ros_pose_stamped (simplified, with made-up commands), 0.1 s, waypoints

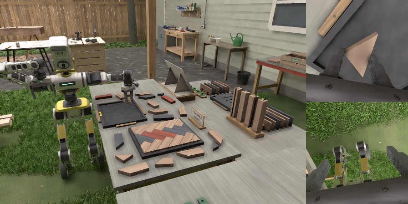R 382 -131 237, 0 0 -100, 0 -100 0, 110. L 270 442 80, 1 0 -100, 49 -87 1, 47. Base. Camera 1791 87 749, -86 32 -41, 35 94 -1
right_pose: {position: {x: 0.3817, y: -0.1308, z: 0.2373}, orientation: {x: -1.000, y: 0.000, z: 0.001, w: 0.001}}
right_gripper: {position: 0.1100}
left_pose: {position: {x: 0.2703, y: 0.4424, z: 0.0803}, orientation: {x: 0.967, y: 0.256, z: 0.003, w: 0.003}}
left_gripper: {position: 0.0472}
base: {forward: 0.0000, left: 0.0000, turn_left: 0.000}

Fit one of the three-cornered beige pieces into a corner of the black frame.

right_pose: {position: {x: 0.3816, y: -0.1310, z: 0.2373}, orientation: {x: -1.000, y: 0.000, z: 0.000, w: 0.000}}
left_pose: {position: {x: 0.2181, y: 0.4610, z: 0.0784}, orientation: {x: 0.946, y: 0.325, z: -0.001, w: 0.001}}
left_gripper: {position: 0.0374}
base: {forward: -0.0007, left: 0.0000, turn_left: 0.000}
